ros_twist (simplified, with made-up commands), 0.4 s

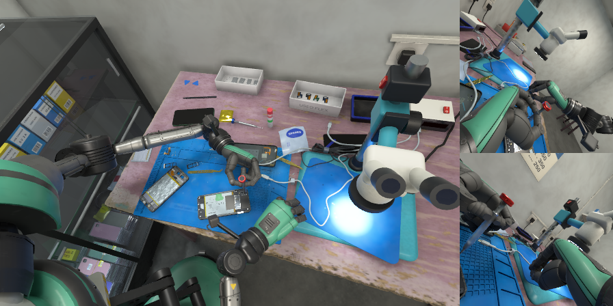R 514 85 49, 61 10 -79, 76 24 61, 0, tips 13 39 123, 21 48 125, 4 50 125, -12 51 122, -28 53 109. L 434 181 83, -49 -86 -16, -87 50 1, 0, tips 19 -37 106, 19 -53 107, 6 -46 62, -10 -43 56, -22 -42 51. Camera 362 -77 694, 13 52 -84, 88 -45 -15

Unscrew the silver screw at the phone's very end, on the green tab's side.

right_twist: {linear: {x: 0.000, y: 0.000, z: 0.000}, angular: {x: 0.00, y: 0.00, z: 0.00}}
right_gripper: {position: 0.000}
right_thumb: {thumb_x: 0.000, thumb_y: 0.000, thumb_z: 0.000}
right_index: {index_x: 0.000, index_y: 0.000, index_z: 0.000}
right_middle: {middle_x: 0.000, middle_y: 0.000, middle_z: 0.000}
right_ring: {ring_x: 0.000, ring_y: 0.000, ring_z: 0.000}
right_little: {little_x: 0.000, little_y: 0.000, little_z: 0.000}
left_twist: {linear: {x: 0.006, y: -0.001, z: 0.000}, angular: {x: 0.00, y: 0.00, z: 0.56}}
left_gripper: {position: 0.001}
left_thumb: {thumb_x: 0.000, thumb_y: 0.000, thumb_z: 0.000}
left_index: {index_x: 0.000, index_y: 0.000, index_z: 0.000}
left_middle: {middle_x: 0.000, middle_y: 0.000, middle_z: 0.000}
left_ring: {ring_x: 0.000, ring_y: 0.000, ring_z: 0.000}
left_little: {little_x: 0.000, little_y: 0.000, little_z: 0.000}
